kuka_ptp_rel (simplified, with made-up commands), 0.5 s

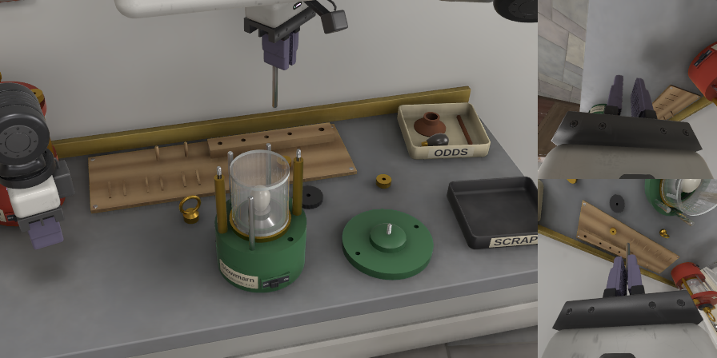R joints 28 26 -72 121 35 -102 38, 298 -57 262, 1 1 -100, -65 76 0, 6. L joints 11 62 -84 119 18 -60 0, 151 290 131, 1 0 -100, 98 21 1, 16. Torso joints 644. Base. Camera -558 140 786, 74 -16 -65, -21 -98 0

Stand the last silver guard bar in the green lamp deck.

R: PTP_REL {A1 3.46, A2 -2.55, A3 -20.95, A4 15.12, A5 -3.36, A6 -5.43, A7 25.42}
R: GRIP(3.8)
L: PTP_REL {A1 -0.04, A2 0.02, A3 -0.02, A4 -0.03, A5 -0.03, A6 0.05, A7 0.01}
